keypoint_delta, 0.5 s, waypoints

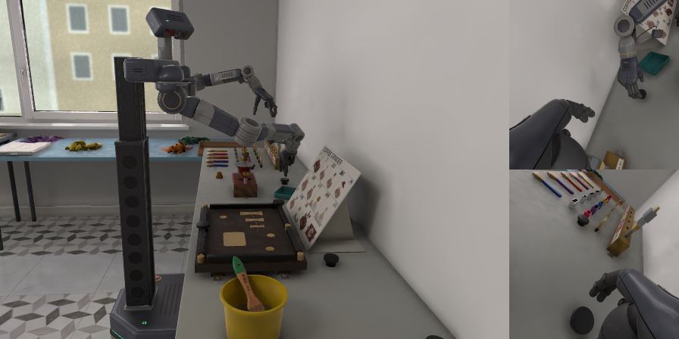R 152 491 1777, -1 100 1, -13 -1 99, 61, tips 15 9 124, 24 84 125, 7 85 125, -10 40 66, -21 40 60. L 53 247 2024, 0 100 0, -82 0 57, 96, tips 15 12 123, 24 -106 124, 6 -107 125, -10 -41 66, -22 -39 60. Base. Camera 555, 1 26 96, 100 -2 0

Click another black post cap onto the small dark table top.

R502503510501500497501499506t500500500i500500500m500500500r500500499l499500499 L500499499500500499500500499t500500500i500500500r500500500l501500499 B500500500
